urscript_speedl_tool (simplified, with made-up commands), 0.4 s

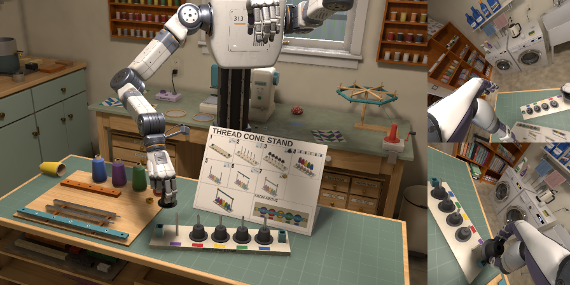R -129 678 1138, -1 100 0, 37 0 -93, 31, tips 15 23 124, 23 70 125, 7 69 125, -10 43 56, -22 42 51. L 121 206 1220, 0 100 0, -17 0 99, 96, tips 15 12 123, 21 -106 124, 4 -106 125, -13 -107 122, -28 -104 102. Base. Camera 840, 1 40 92, 100 -2 0

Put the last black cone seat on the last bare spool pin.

right: speedl(in_tool([0.053, 0.028, 0.053, -0.01, 0.01, -0.29]), a=5)
right: rq_move(212)
right: set_thumb([0.000, 0.000, 0.000])
right: set_index([0.000, 0.000, 0.000])
right: set_middle([0.000, 0.000, 0.000])
right: set_ring([0.000, 0.000, 0.000])
right: set_little([0.000, 0.000, 0.000])
left: speedl(in_tool([0.000, 0.000, 0.000, 0.00, 0.00, 0.00]), a=5)
left: rq_move(0)
left: set_thumb([0.000, 0.000, 0.000])
left: set_index([0.000, 0.000, 0.000])
left: set_middle([0.000, 0.000, 0.000])
left: set_ring([0.000, 0.000, 0.000])
left: set_little([0.000, 0.000, 0.000])
set_base([0.000, 0.000, 0.000])
